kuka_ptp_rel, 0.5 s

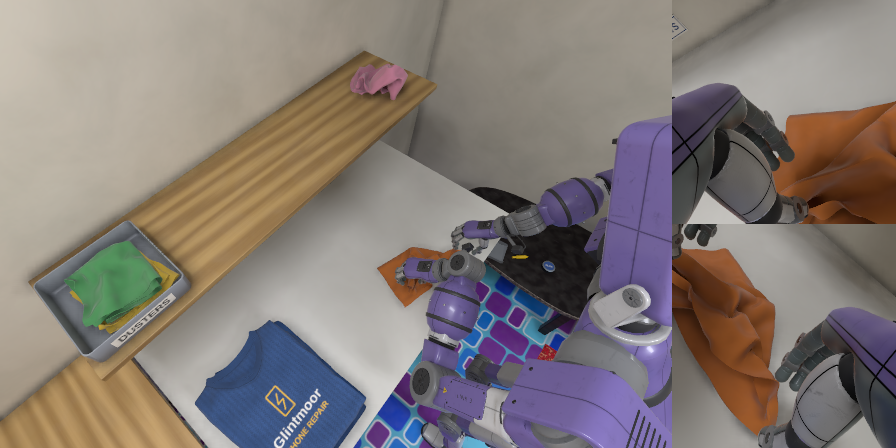R joints 49 84 -68 132 18 -37 65, 353 -253 835, 0 6 -100, 96 27 2, 42, tips 15 19 124, 21 76 126, 4 76 125, -13 76 122. L joints 53 5 -64 106 -9 -105 78, 425 -56 838, 3 -3 -100, -95 -30 -2, 33, tips 15 -23 125, 21 -71 126, 4 -71 126, -13 -72 122. Torso joints 451. Base. Camera 305 451 1826, 36 -42 -83, -76 -65 0

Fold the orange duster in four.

R: PTP_REL {A1 -1.72, A2 -2.80, A3 -0.61, A4 -3.20, A5 -3.39, A6 0.90, A7 1.19}
R: GRIP(42.0)
L: PTP_REL {A1 -1.01, A2 0.46, A3 -1.23, A4 -3.10, A5 -0.58, A6 3.70, A7 1.81}
L: GRIP(33.1)
